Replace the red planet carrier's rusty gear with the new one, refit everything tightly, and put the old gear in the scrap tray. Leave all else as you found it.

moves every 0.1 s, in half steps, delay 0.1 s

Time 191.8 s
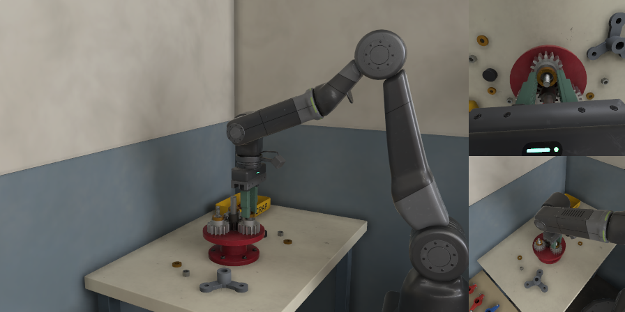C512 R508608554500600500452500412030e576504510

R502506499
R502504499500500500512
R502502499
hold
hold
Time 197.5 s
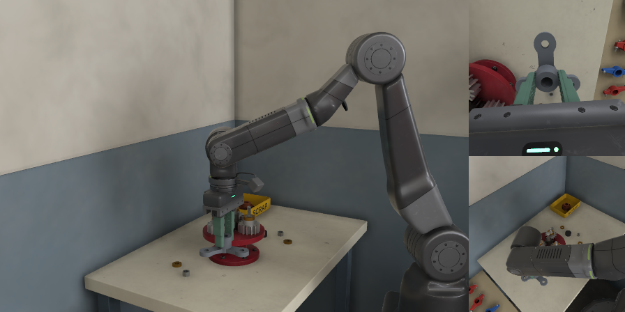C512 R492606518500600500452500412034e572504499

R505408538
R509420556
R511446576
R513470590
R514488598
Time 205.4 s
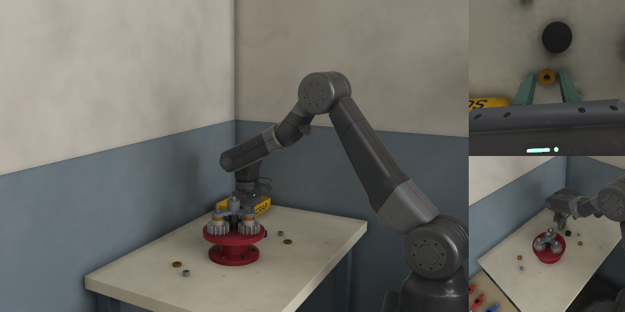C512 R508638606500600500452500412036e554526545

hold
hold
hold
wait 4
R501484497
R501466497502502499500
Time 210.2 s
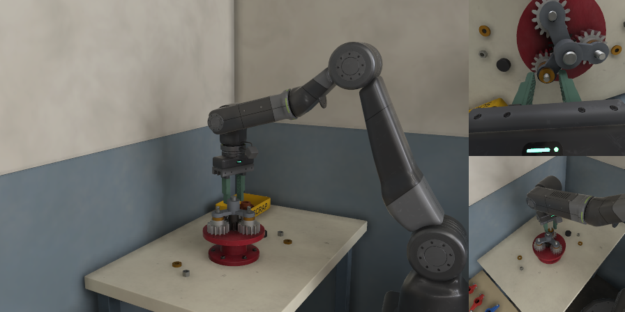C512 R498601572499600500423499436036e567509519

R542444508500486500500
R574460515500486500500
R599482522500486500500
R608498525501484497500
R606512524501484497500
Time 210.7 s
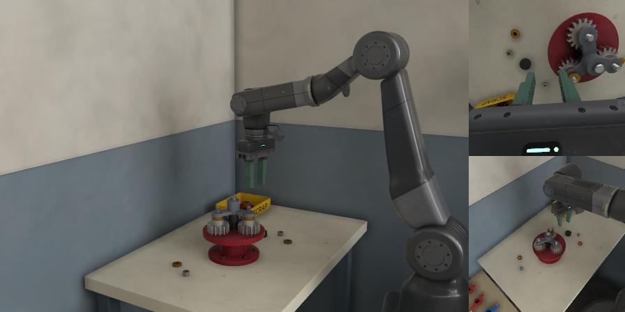C512 R519594577499600500432500426036e581503516

R592542520500482500500
R574570517500480500500
R548592512499482498500
R527604506502486499500
R513604500502488499500
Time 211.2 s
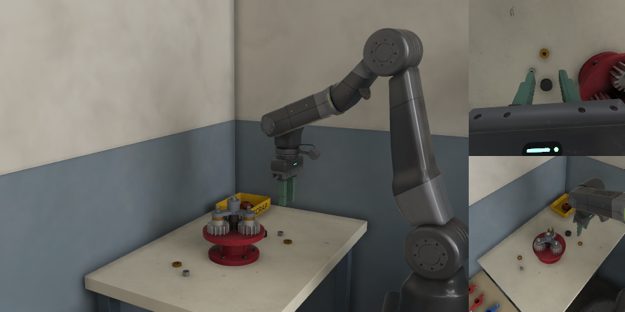C512 R536614581499600500446500416036e583504520

R506592498500488500500
R500568500500492500500
R500542500500494500500
R501518497
hold
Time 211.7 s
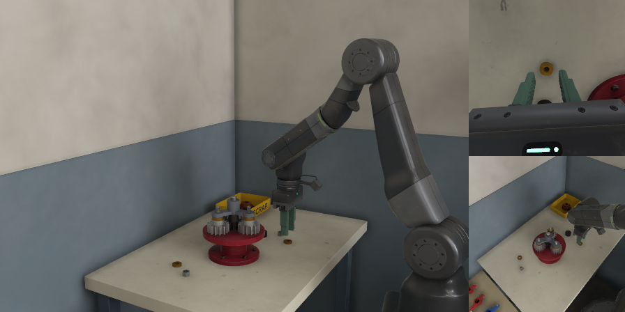C512 R537631581500600500452499412036e575508527

hold
hold
R500514500
R501530502
R500532500
R500526500
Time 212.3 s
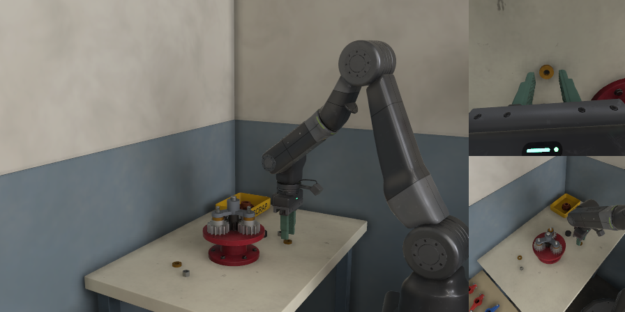C512 R537635582500600500452500412036e572510529

R501514497
hold
hold
R502498499502500499464
hold
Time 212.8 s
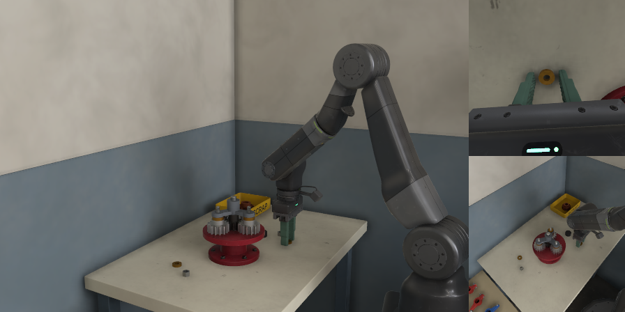C512 R537638582500600500452500412036e571510530

hold
hold
hold
hold
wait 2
R499488498
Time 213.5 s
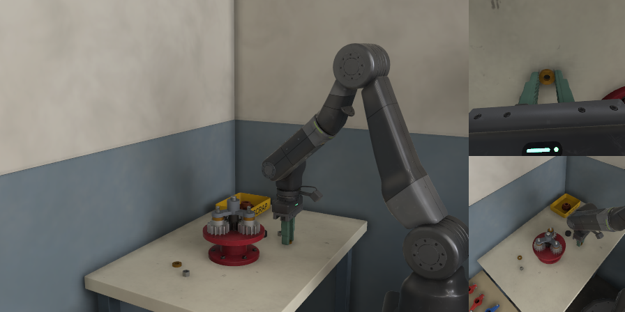C512 R537638582500600500452500412024e571510530

R499472498
R502446499
R502424499
R501408497
R499402496
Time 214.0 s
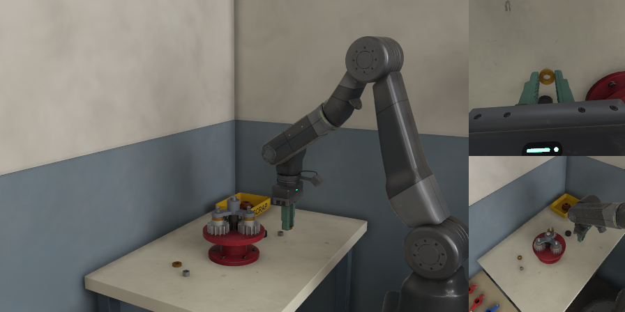C512 R537619581500600501452500412024e580505523

R493400492
R486404483
R472412471
R459424460
R446448446
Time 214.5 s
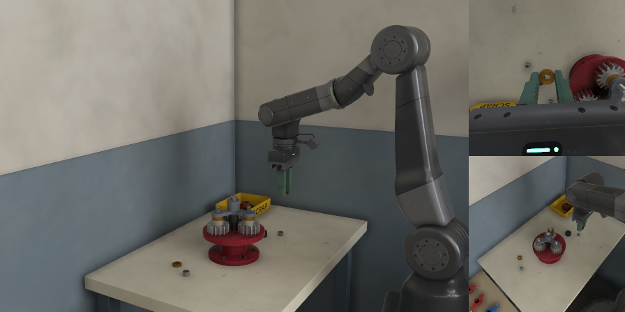C512 R529595574500600501452501412024e588501513

R436474436
R429490432
R429500432
R437516438
R449526449
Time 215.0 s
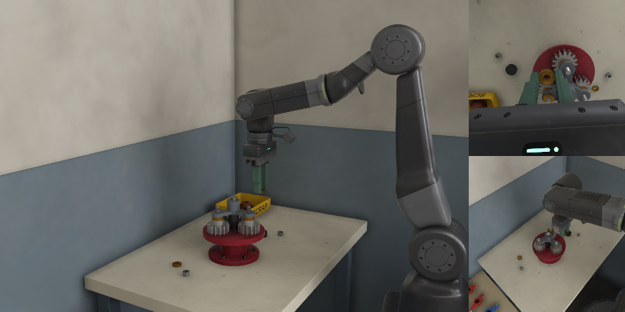C512 R512595558501600501452501412024e583502509

R470528470
R490526488
R499514498
R502504499
hold
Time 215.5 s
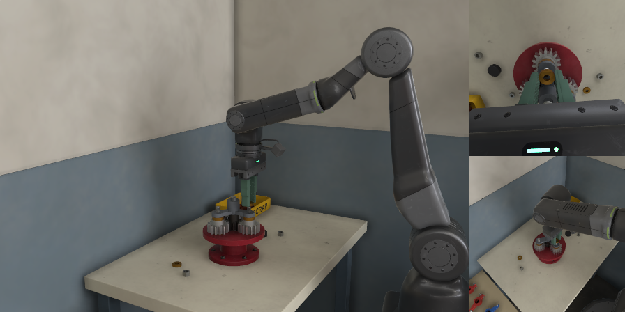C512 R508600554500600500452500412024e579503509

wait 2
R502502499
R503506501
R503508501
R500508500
R499508498
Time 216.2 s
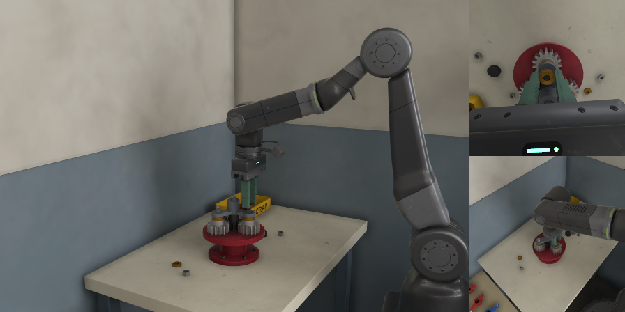C512 R508601554500600500452500412024e579503509

R502508499
R502508499
R502508499
R502508499
R502506499500500500512
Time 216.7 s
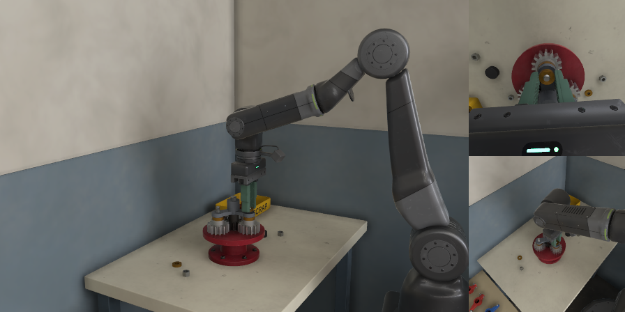C512 R508604554500600500452500412024e577503510

R502504499
hold
hold
hold
hold
R502484499
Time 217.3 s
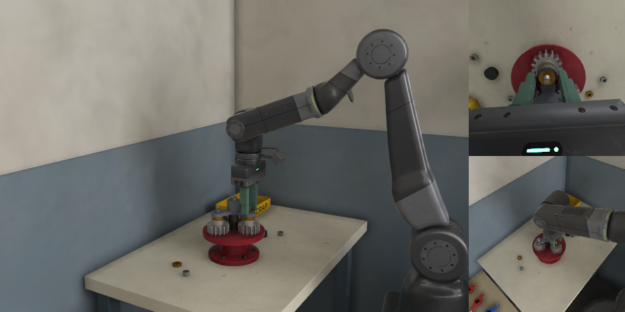C512 R508605554500600500452500412036e577504510

R499468498
R484452495
R464446492
R435460486
R410480480
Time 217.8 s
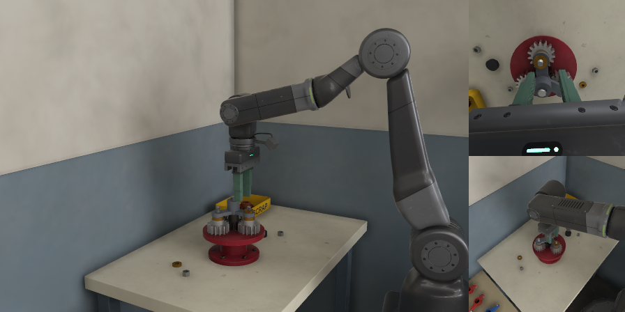C512 R499594552500600500452500412036e575504509

R397494477
R397500477
R399508477
R406520479
R421548482
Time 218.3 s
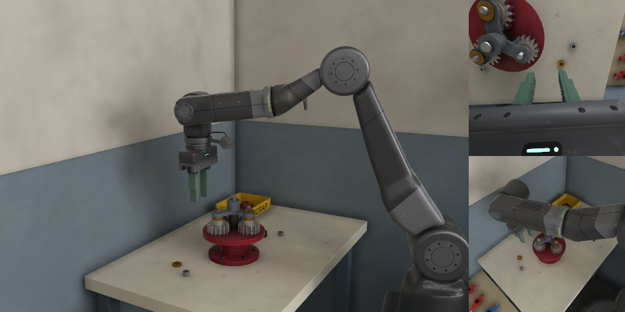C512 R471596546501600500452501412036e553514510

R440574487
R460592491
R480598496
R493596498
R499588498
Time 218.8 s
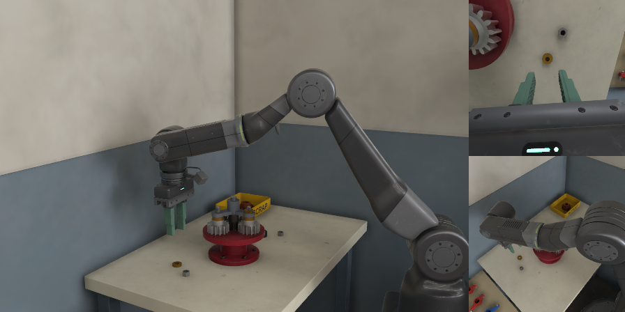C512 R460623544501600500452500412036e539525511

R502564499
R502538499
R503516501
hold
R502498499
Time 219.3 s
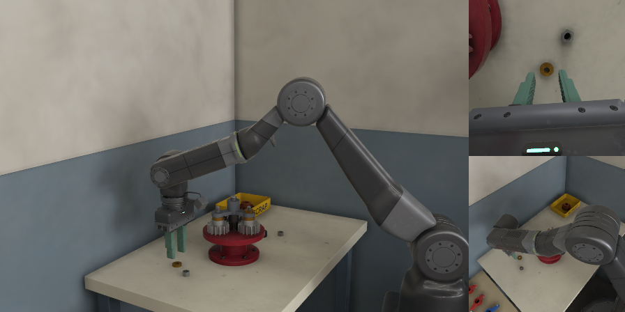C512 R461631544500600500452500412036e536528512

hold
R500500500
R500514500
R502528499
R502532499
R503526501
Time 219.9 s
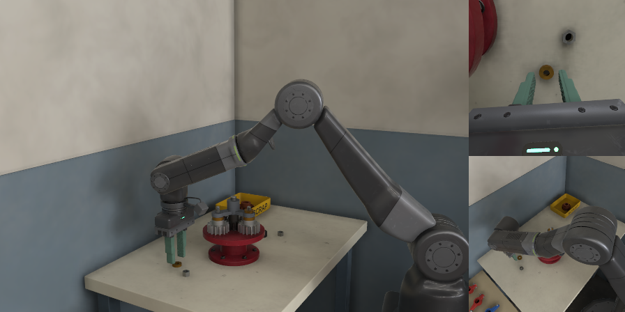C512 R460637544500600500452500412036e534530512

R503514501
hold
hold
R502498499501500502464
hold
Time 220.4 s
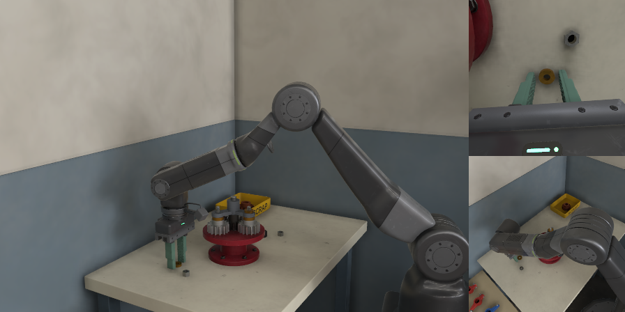C512 R460638544500600500452500412036e533531513

hold
hold
hold
hold
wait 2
R502486499
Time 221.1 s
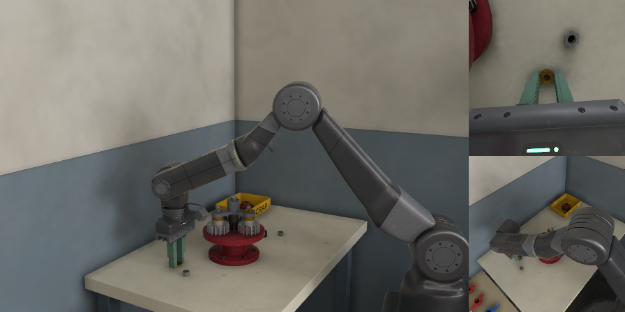C512 R460638544499600501452500412022e534530513

R502470499
R502446499500496500500
R502426499499492498500
R504408501500490500500
R506402500500490500500
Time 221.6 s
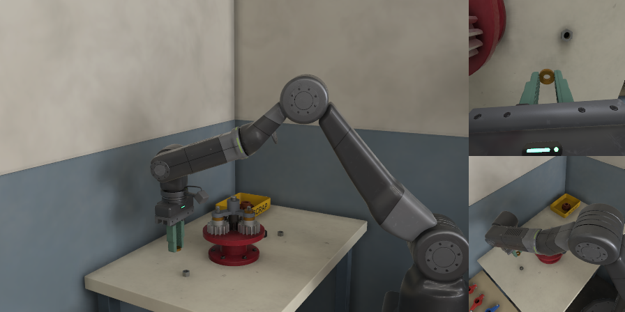C512 R461622544500600500456500410022e539525511

R511400503500488500500
R519402507500488500500
R536410514500486500500
R555422521499484498500
R573448528499484498500
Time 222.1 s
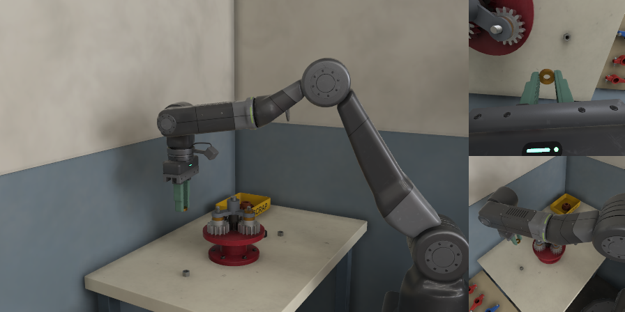C512 R468596547500600500468500405022e551516511

R585476530500484500500
R582504529500486500500
R568524525500488500500
R540530515500492500500
R516526505500494500500
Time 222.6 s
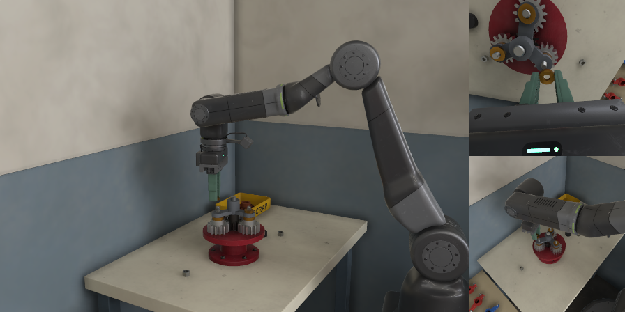C512 R487598554499600500480500402022e564509512

R506514500
hold
hold
hold
R500500500
R500502500
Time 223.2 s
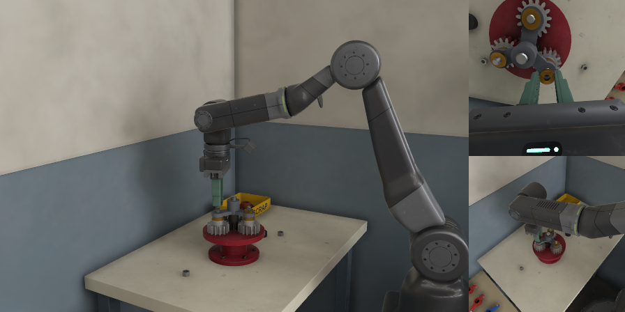C512 R487600554499600500482500402022e564509512

R499506498
R501508497
R502508499
R502508499
R502510499
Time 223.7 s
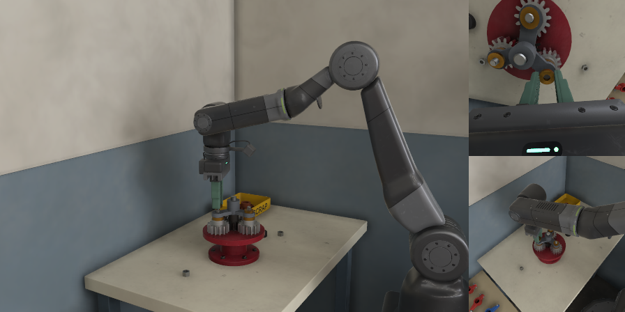C512 R487602554499600500482500402022e563509512

R502510499
R502508499
R502506499
R502506499500500500514
hold
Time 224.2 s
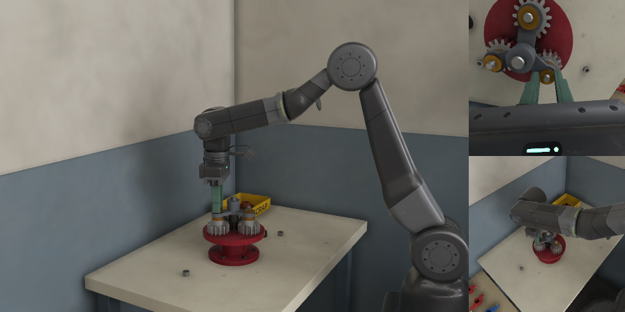C512 R487605554499600500482500402022e562510513

hold
hold
hold
hold
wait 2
R502486499
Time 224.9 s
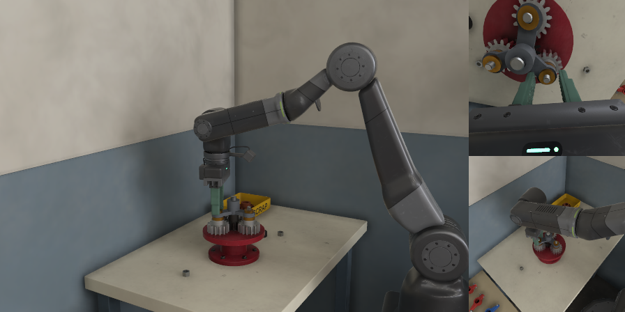C512 R487605554500600500482500402036e562510513

R501472497500502500500
R495456489500506500500
R485448478500510500492
R466458456500512500500
R450478434500512500500
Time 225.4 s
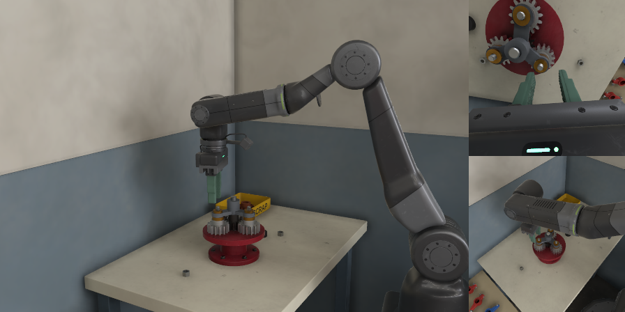C512 R483594549499600500475500403033e563509510

R444504425500514500500
R447526429500516500500
R457554442500516500500
R468576458500516500500
R482588474500514500500
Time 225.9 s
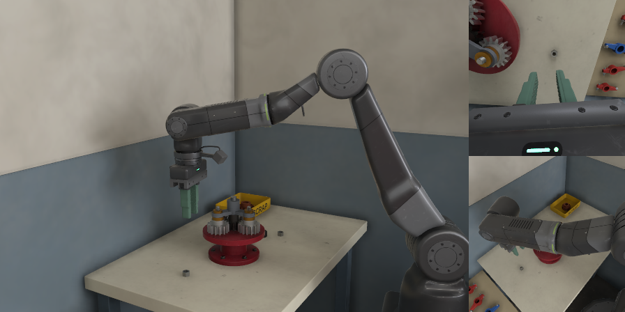C512 R469608531500600501460501408028e552514505

R490592486499512503500
R496588495499512503500
R501578497500510500500
R502556499500506500500
R502534499
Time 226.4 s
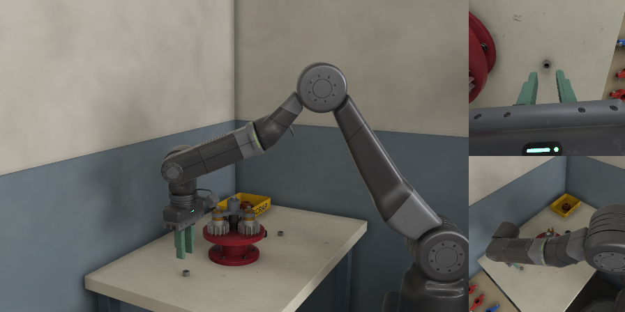C512 R468627529500600500452500412028e543521505

R503514501501502502500
hold
hold
R502498499
R502500499
R502506499
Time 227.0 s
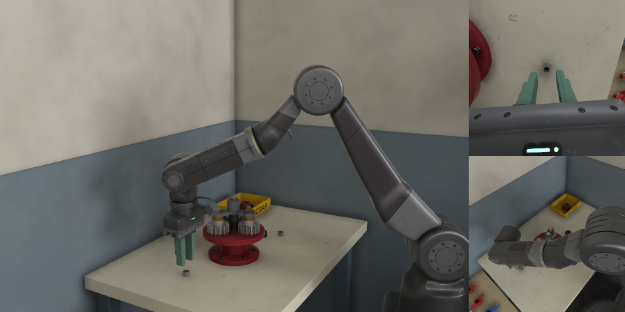C512 R468630529500600500451500413028e543521505

R502516499
R502526499
R503532501
R503526501
R502516499
